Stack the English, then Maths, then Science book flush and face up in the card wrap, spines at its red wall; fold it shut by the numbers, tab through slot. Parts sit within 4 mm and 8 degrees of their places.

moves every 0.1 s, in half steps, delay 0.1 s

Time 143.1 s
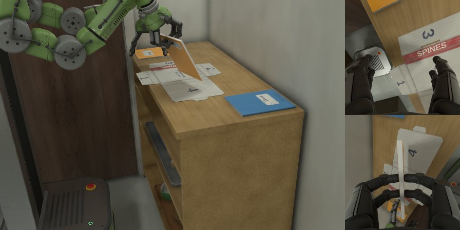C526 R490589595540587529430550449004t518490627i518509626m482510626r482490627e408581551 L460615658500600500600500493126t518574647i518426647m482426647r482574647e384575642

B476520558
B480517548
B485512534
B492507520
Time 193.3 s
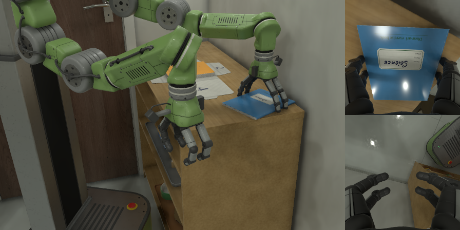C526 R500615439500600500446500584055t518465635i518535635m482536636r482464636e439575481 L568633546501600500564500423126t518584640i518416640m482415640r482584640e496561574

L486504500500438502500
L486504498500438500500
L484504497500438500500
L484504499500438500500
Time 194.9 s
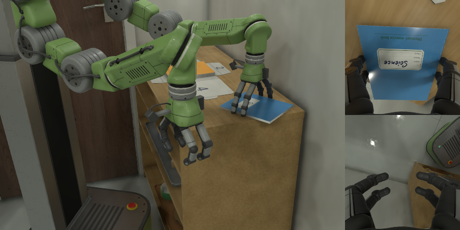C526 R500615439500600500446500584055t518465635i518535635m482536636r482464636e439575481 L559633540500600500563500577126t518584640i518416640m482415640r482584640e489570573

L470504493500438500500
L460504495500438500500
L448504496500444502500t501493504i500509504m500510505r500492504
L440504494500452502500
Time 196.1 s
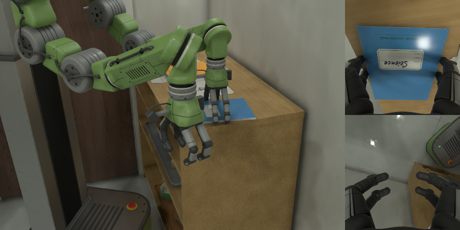C526 R500615439500600500446500584055t518465635i518535635m482536636r482464636e439575481 L526633532500600500490500600126t519584640i518415639m482415640r482585640e464587576

L426504485498486502500t500492504i500509505m500509505r500491504
L426504487498488502500m500510505
L428504487500488502500t500493503m500509504r500492503
L434504488500488502500t500494503i500506503m500507503r500495503
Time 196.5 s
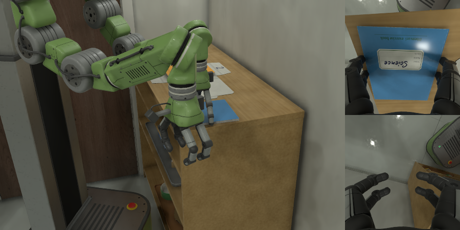C526 R500615439500600500446500584055t518465635i518535635m482536636r482464636e439575481 L512632529500600500481500598126t519584641i518416640m482416640r482584640e455590578

L448504492t500495502i500504502m500505502r500496502
L464504495500494500500t500496502r500497502
L482504499i500503501m500504502r500497501
L492504502
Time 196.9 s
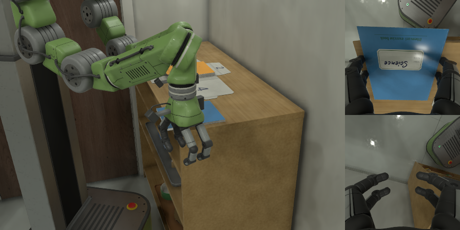C526 R500615439500600500446500584055t518465635i518535635m482536636r482464636e439575481 L501632527500600500475500597126t518584640i518415640m482415640r482584640e450592580

Li500504502
Lt501494503i500507504m500508504r500494503
Lt500495503i500506503m500507503
Lt500498501i500502501m500502501r500498501
L496502502t500500499i500499500m500499500r500501500
L496500502t500501499i500499499m500498499r500502499
L498496502t500502498i500498498m500498498r500502498
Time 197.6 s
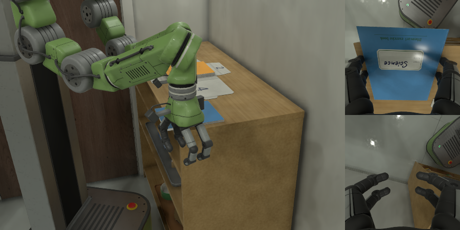C526 R500615439500600500446500584055t518465635i518535635m482536636r482464636e439575481 L501633527500600500475500597126t518585640i518414639m482414639r482585640e449592580

L498478502t500503498i500498498m500498498r500503498
L498460502t500507495i500494496m500494496r500506496
L500462502t500508494i500493495m500493495r500508495
L498476502i500494496
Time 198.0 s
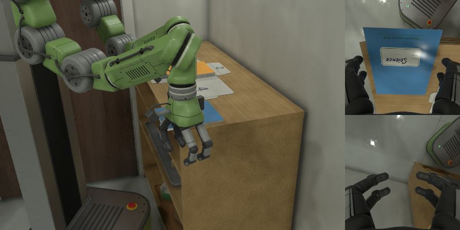C526 R500615439500600500446500584055t518465635i518535635m482536636r482464636e439575481 L500627526500600500475500597126t518590636i518410636m482410636r482589637e450590579

L500488502
L500494502
Lm500498499
hold
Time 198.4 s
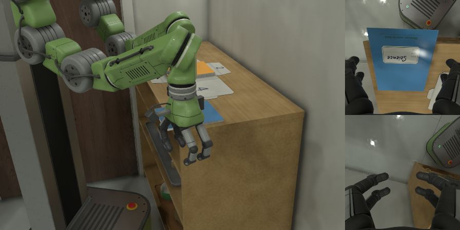C526 R500615439500600500446500584055t518465635i518535635m482536636r482464636e439575481 L501625527500600500475500597126t518595632i518406633m482406633r482594634e450588579

hold
Lt500499501i500501500m500501500
Lt500494505i500505504m500506504r500495504
Lt500487510i500513509m500513509r500487509
Lt500483512i500517512m500517512r500482512
Lt500486509i500515510m500515510r500484510
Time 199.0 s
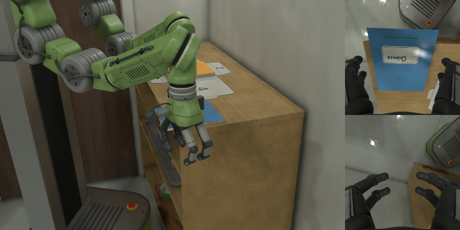C526 R500615439500600500446500584055t518465635i518535635m482536636r482464636e439575481 L500625527500600500475500597126t518585640i518413639m482413639r482587639e450588579

Lr500490505
Li500505502
hold
Lm500501500
R492498496500502500500 L498500502500504500500t500494500i500506500m500506500r500494500
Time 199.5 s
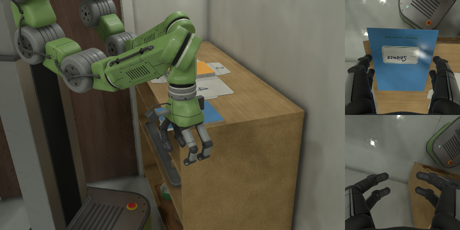C526 R500615439500600500446500584055t518465635i518535635m482536636r482464636e439575481 L501625527500600500475500597126t518574647i518426647m482426647r482574646e450588579

R482498487500506500500 L496498500502508502500t500489500i500511500m500511500r500489500
R465498469500512500500 L492498500504516502500t500489500i500512500m500511500r500488500
R444498448500518500500 L490496500508526500500t500491500i500511500m500510500r500489500
R430498433500524500500 L488496498510532500500t500494500i500511500m500510500r500488500
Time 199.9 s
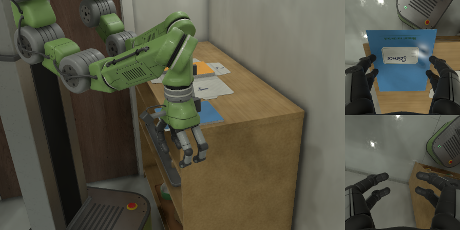C526 R496615435500600500450499587055t518465635i518535635m482536636r482464636e438575480 L500625526499600502481498598111t518564647i518437647m482436647r482563647e450587579

R424498429498526500500 L488496498512534500500t500494500i500511500m500510500r500488500
R422498429498526500500 L488496498512536500500t500495500i500511500m500510500r500488500
R424498431500526500500 L488496498512536498500t500493500i500511498m500510500r500488496
R438498442500522500500 L486496498512536498500t500492499i500511493m500511496r500488491
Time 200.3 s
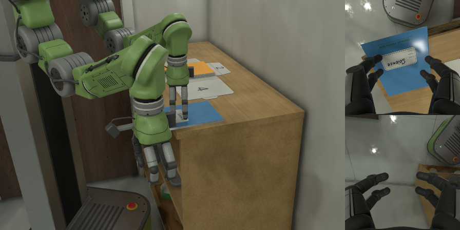C526 R481615420500600500467500594055t518465635i518535635m482536636r482464636e432576475 L498624526500599510506490599090t518556647i518450647m482448647r482549647e450583576

R455498458498516502500 L486496500512536498500t500492499i500511489m500511492r500494494
R477498479498508502500 L486496500512536496500t500491497i500505493r500496493
R490498494 L488498500512536494500t500491494i500503495m500504493r500498496
L486498498510538494500t500491491m500502495
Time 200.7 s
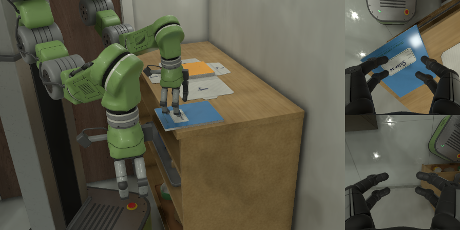C526 R471615410500600500479500598055t518465635i518535635m482536636r482464636e429575471 L495624525506598519532480593066t518546646i518464637m482462641r482538639e448580575

L486496498510538494500
L486496500510536494500t500496497i500503499m500502500r500497499
L486496500510536492500t500494501i500511497m500511497r500489497
L484496499508536492500t500500499i500499500m500500499r500501500
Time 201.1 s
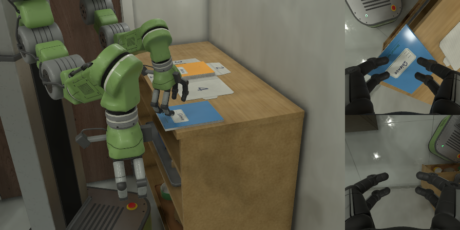C526 R471615410500600500479500598055t518465635i518535635m482536636r482464636e429575471 L493623525516596524555472578055t518536637i518465635m482464636r482535636e445579575

L486498500508536492500t500501498m500497500
L486498500508536490500r500506501
L486496500506536490500
L486496500506536490500
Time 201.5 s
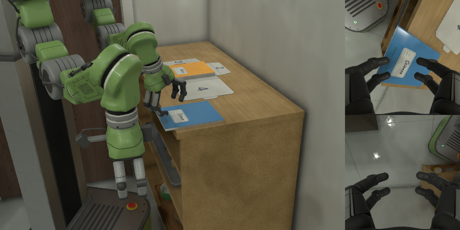C526 R471615410500600500479500598055t518465635i518535635m482536636r482464636e429575471 L490623524528593524572463559054t518535636i518465635m482465636r482535636e441580578

L486496500506536490500
L486498500506536488500
L486498500504534488500
L488498502502528492500
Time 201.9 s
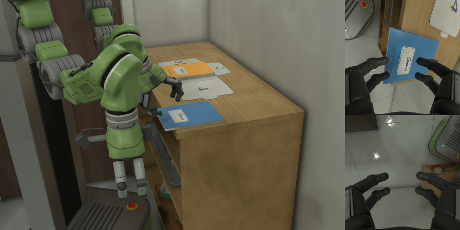C526 R471615410500600500479500598055t518465635i518535635m482536636r482464636e429575471 L488622523541589519582455536055t518535636i518464635m482464636r482536636e437582583

L492498502502520494500
L496498502500512496500
hold
hold
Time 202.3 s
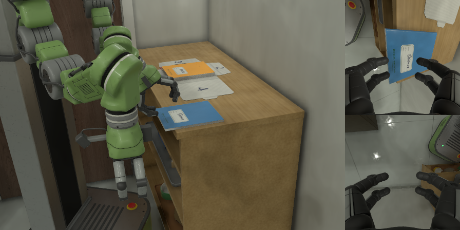C526 R471615410500600500479500598055t518465635i518535635m482536636r482464636e429575471 L487622523548587513584450522055t518535636i518464635m482464636r482536636e434584587

L498500502
hold
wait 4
R500496506
hold
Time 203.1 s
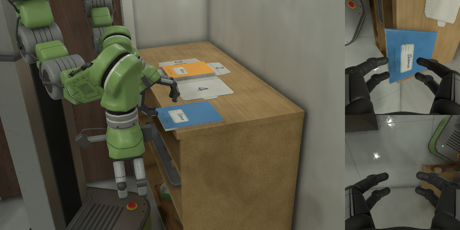C526 R471615410500600500479500598055t518465635i518535635m482536636r482464636e429575471 L486622523548587513584450522055t518535636i518464635m482464636r482536636e434584587

hold
hold
L498508504
L498520504
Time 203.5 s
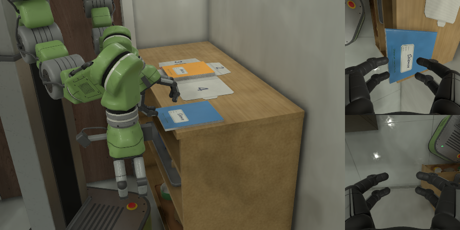C526 R471615411500600500479500598055t518465635i518535635m482536636r482464636e429575471 L486622523548587513584450522055t518535636i518464635m482464636r482536636e434584587

L500536502500500498500
L502548502
L506548504
L514538506
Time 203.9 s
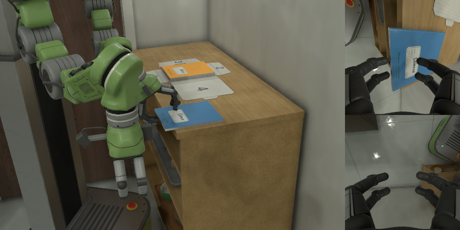C526 R471615411500600500479500598055t518465635i518535635m482536636r482464636e429575471 L487631523549586513584449522055t518535636i518464635m482464636r482536636e434587588

L524520509
L530504511
L520492507
L508486504
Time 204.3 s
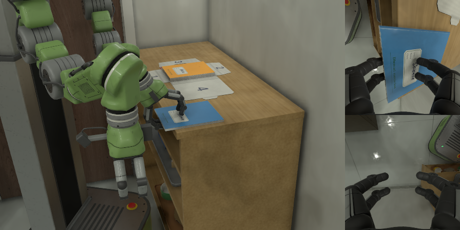C526 R471615411500600500479500598055t518465635i518535635m482536636r482464636e429575471 L492634525549586513584450522055t518535636i518464635m482464636r482536636e435589588

L500482502
R498498502 L500480502t500498497i500503496m500503496r500497496
L500478502t500497498i500504499m500504499r500496499
L500476504t500493498i500510499m500509499r500491499
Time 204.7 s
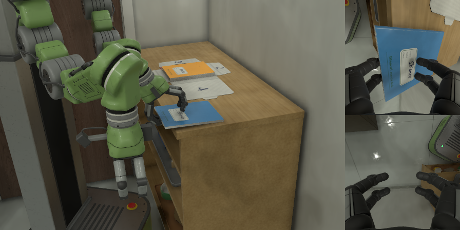C526 R471615411500600500479500598055t518465635i518535635m482536636r482464636e429575471 L493631525549586513584450522052t518534634i518466634m482466634r482534634e435588588

L502470502t500490497i500516497m500515497r500485497
L504466502t500490497i500516496m500516496r500485496
L506458504t500491497i500515495m500515495r500486495
L506456504t500499499i500498498m500498498r500502499
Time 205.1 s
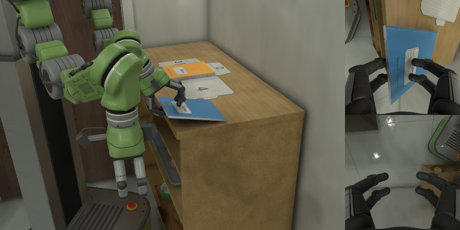C526 R471615411500600500479500598055t518465635i518535635m482536636r482464636e429575471 L493624525549586513584450522026t518523631i518481631m482480631r482519631e435586587

L510456504t500503500i500491500m500491500r500508501
L512458504t500502500i500491500m500492500r500506501
L514458506i500495500m500496500
L516458507t500496500i500502500r500497500
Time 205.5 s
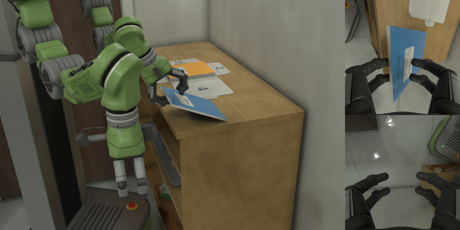C526 R471615411500600500479500598055t518465635i518535635m482536636r482464636e429575471 L496615525549586513584450522032t518524630i518475630m482475631r482523631e436583586

L520460507t500496500i500503499m500503499r500497499
L522462507t500493498i500509497m500509497r500492497
L522468509t500491496i500514494m500515494r500487494
L522472509t500491496i500514494m500514494r500488494
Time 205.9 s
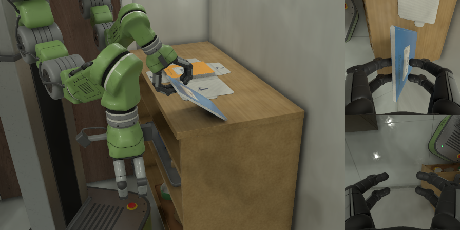C526 R471615411500600500479500598055t518465635i518535635m482536636r482464636e429575471 L500607527549586513584450522021t518517629i518480629m482480629r482517629e438580584

L520476509t500493496i500511494m500512494r500490494
L518478507t500497499i500505498m500505498r500496498
L516482507t500498499i500505498m500505498r500494497
L516484507t500497499i500505498m500506498r500493497
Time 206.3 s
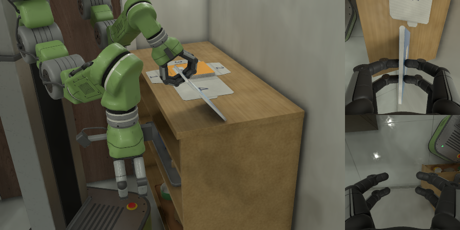C526 R471615411500600500479500598055t518465635i518535635m482536636r482464636e429575471 L505602528549586513584450522005t518510626i518489625m482489625r482510625e440578583

L516486507t500491497i500512496m500512495r500486494
L514488506t500490497m500512496
L510492504m500513495r500486493
L506496504t500491495i500512494m500513493r500486491
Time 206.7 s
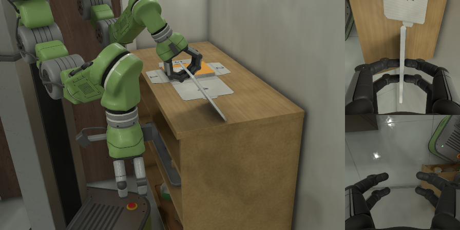C526 R471615411500600500479500598055t518465635i518535635m482536636r482464636e429575471 L508600529549586513584450522003t518509628i518490627m482490627r482509628e441576582

L502490504t500491494i500513493
L500480504
L498462502r500485490
L498452502
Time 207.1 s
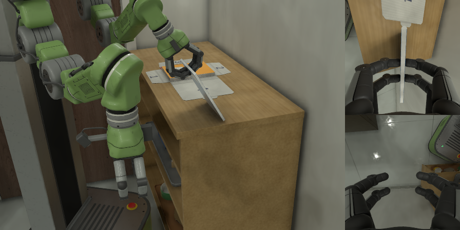C526 R471615411500600500479500598055t518465635i518535635m482536636r482464636e429575471 L509597529549586513584450522003t518509629i518490627m482490627r482509628e442575581

L498456502
L498470502
L498484502
hold
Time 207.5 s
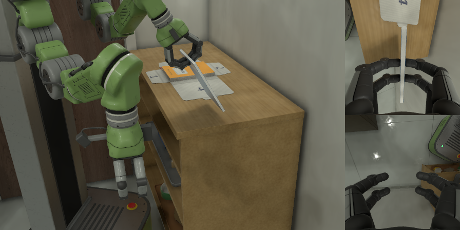C526 R471615411500600500479500598055t518465635i518535635m482536636r482464636e429575471 L509589529549586513584450522003t518509629i518490627m482490627r482509628e443571580

hold
hold
hold
B498503504
B492512516
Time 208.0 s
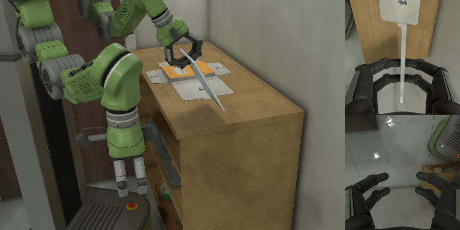C526 R471615411500600500479500598055t518465635i518535635m482536636r482464636e429575471 L509589529549586513584450522003t518509629i518490627m482490627r482509628e443570580

B484524534
B476534550
Lm500513493r500485488 B471542561
B468546566
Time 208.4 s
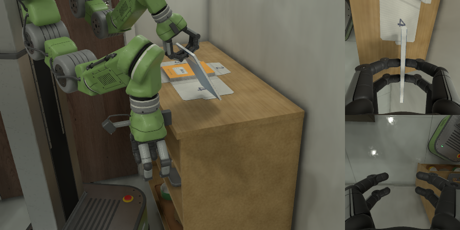C526 R485615437500600500465500594055t518465635i518535635m482536636r482464636e434575492 L506589559546586519580450533003t518509629i518490627m482490627r482509628e433570601

B468546566
B470543561
B475535551
B482525537
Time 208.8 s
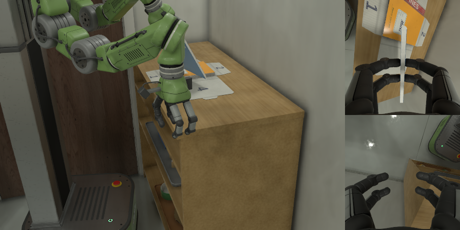C526 R495614473500600500451500587055t518465635i518535635m482536636r482464636e437575514 L496589597543587526573450546003t518509629i518490627m482490627r482509628e420570622

Li500512494 B491513520
hold
hold
L504500494
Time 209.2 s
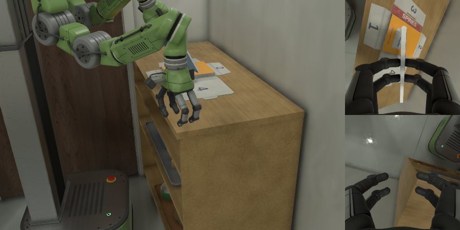C526 R498615482500600500446500584055t518465635i518535635m482536636r482464636e437575524 L492589606541586529571450549003t518509629i518490627m482490627r482509628e413570631

hold
hold
hold
hold
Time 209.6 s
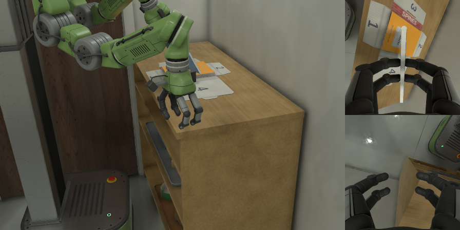C526 R498615482500600500446500584055t518465635i518535635m482536636r482464636e437575524 L492589606541586529571450549003t518509629i518490627m482490627r482509628e413570631

hold
hold
L500498502
L503496514500506500500
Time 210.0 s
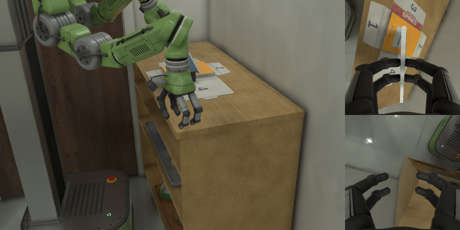C526 R498615482500600500446500584055t518465635i518535635m482536636r482464636e437575524 L492589606541586529571450549003t518509629i518490627m482490627r482509628e413570631

L513494530500512500500
L528492555500522498500
L541490572500530498500
L547488580500534500500
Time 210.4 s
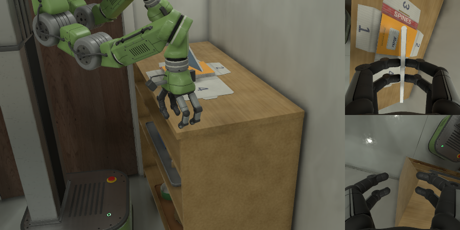C526 R498615482500600500446500584055t518465635i518535635m482536636r482464636e437575524 L497588614545586523577450540003t518509629i518490627m482490627r482509628e412572634

L547488578500534500500t500491493m500512494r500484487
L534490561500526498500
L521492539500516498500
L507494518
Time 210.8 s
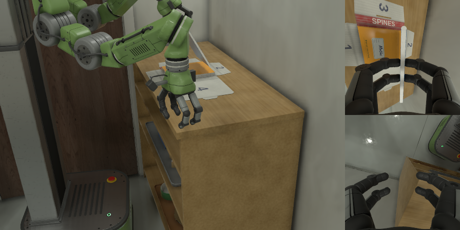C526 R498615482500600500446500584055t518465635i518535635m482536636r482464636e437575524 L506587628548587513584450523003t518509629i518490627m482490627r482509628e414574639

hold
hold
hold
L498498502
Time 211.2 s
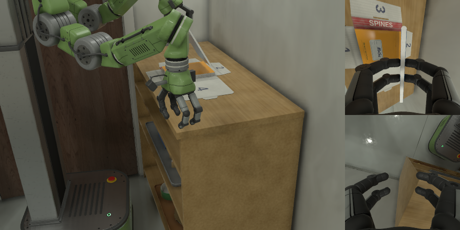C526 R498615482500600500446500584055t518465635i518535635m482536636r482464636e437575524 L507586629548587512584450522003t518509629i518490627m482490627r482509628e415574640

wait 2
L498506502
L498516502i500511495
L498528502
L498534504500502500500
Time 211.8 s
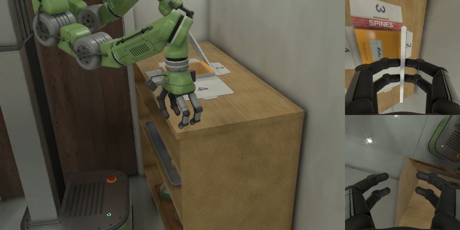C526 R498615482500600500446500584055t518465635i518535635m482536636r482464636e437575524 L507588629548587512584450522003t518509629i518490627m482490627r482509628e414575640

L496526504
L496514502t500493495i500509496m500509496r500488490
L498504502t500498498i500503499m500503499r500495497
L500498502t500501500i500499500m500499500r500501500
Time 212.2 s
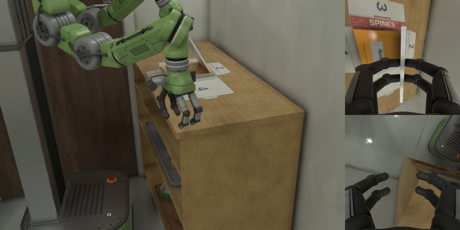C526 R498615482500600500446500584055t518465635i518535635m482536636r482464636e437575524 L507594629548587512584450521003t518509629i518490627m482490627r482509628e412578641

L498498502
L494502500
L486508498t500501500r500501500
L480512497t500503500i500498500m500498500r500503500
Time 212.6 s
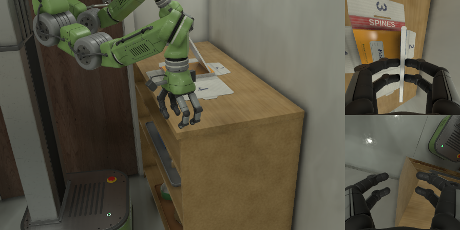C526 R498615482500600500446500584055t518465635i518535635m482536636r482464636e437575524 L507594629548587512584450521006t518510629i518488628m482488628r482510628e412578641

L476518497t500511500i500490501m500490501r500509501
L472522495t500505501i500494502m500494502r500504501
L472528495t500507501i500491502m500492502r500507501
L472532495t500502501i500496502r500504501
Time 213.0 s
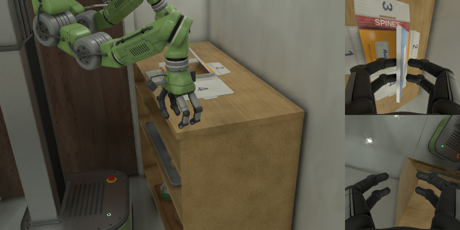C526 R498615482500600500446500584055t518465635i518535635m482536636r482464636e437575524 L502598628548587512584450521020t518518629i518482629m482482629r482516629e407580642

L472538495500500502500t500507501i500492501m500491501r500509501
L472540495500500504500t500502501i500498501m500496501r500503501
L474546495498500504500t500506501i500493501m500493501r500507501
L476548497498500504500t500502500i500497500m500499500r500502500
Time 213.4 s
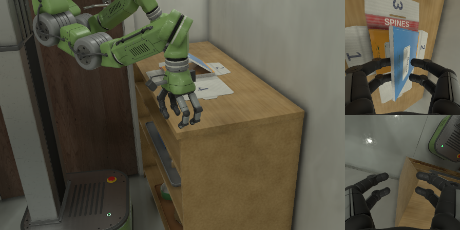C526 R498615482500600500446500584055t518465635i518535635m482536636r482464636e437575524 L497606627547587512585451521032t518523631i518475631m482474631r482523630e401583643

L480546497498500506500t500507499i500491500m500494500r500507500
L482544497498500508500t500502500i500496500m500499500r500502500
L486542498498500508500t500506501i500494503m500494503r500507501
L490540500498500506500t500507505i500495506m500491508r500508505
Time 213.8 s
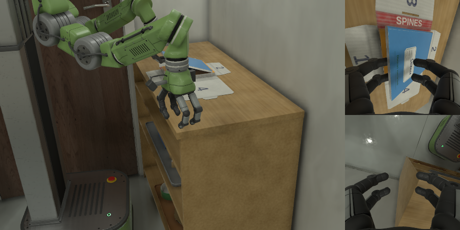C526 R498615482500600500446500584055t518465635i518535635m482536636r482464636e437575524 L493616626544589511587455522044t518528630i518468631m482469631r482528631e397586645

L492538500i500497504m500490508
L492534500t500503502i500500501
L492526500t500504505i500496507m500495507r500506508
L488516500t500505507i500495509m500499504
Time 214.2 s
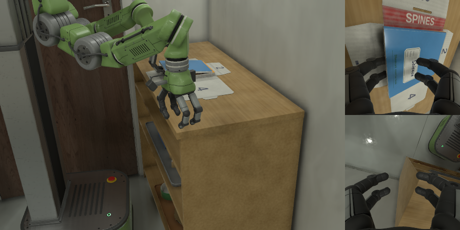C526 R498615482500600500446500584055t518465635i518535635m482536636r482464636e437575524 L491624625541591510588458522056t518535635i518463636m482459639r482536635e396588645

L484504497i500495508m500502501
L480496497
L480494497i500499500
L482492497
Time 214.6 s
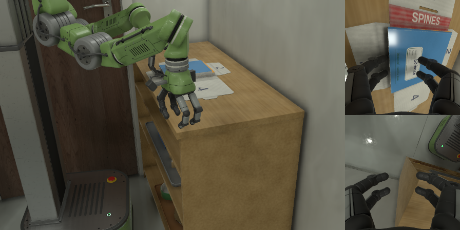C526 R498615482500600500446500584055t518465635i518535635m482536636r482464636e437575524 L488626625541591510588457522066t518540642i518458645m482459643r482541642e393589646

L488492500t500501500i500501498
L494490500i500501498
L502494502
L510496504
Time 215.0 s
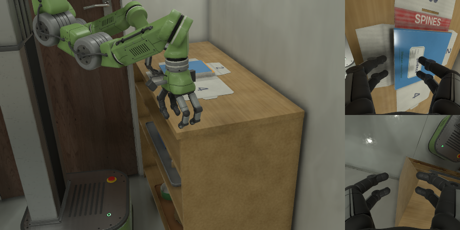C526 R498615482500600500446500584055t518465635i518535635m482536636r482464636e437575524 L486625624541591510588457522066t518541642i518459643m482459642r482541642e391588647

L518498507
L520498507
L516500507
L512498504
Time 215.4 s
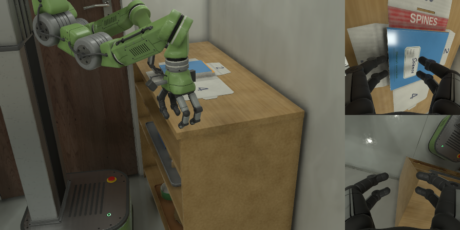C526 R498615482500600500446500584055t518465635i518535635m482536636r482464636e437575524 L489624625541591510588458522066t518541642i518459643m482459642r482541642e394588646

L508498502500500500500
hold
L500500502m500500501
hold
